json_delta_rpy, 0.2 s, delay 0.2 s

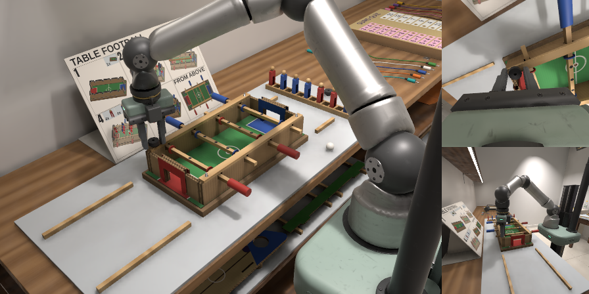R 565 164 113, 0 0 -100, -34 -94 0, 34. Base. Camera -188 711 715, 57 -59 -57, -74 -67 -4

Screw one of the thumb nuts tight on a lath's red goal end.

{"arm": {"position": {"x": 0.2, "y": 0.0, "z": 0.4}, "rotation": {"roll": 0.0, "pitch": 0.0, "yaw": 1.9}, "grip": 0.21}}
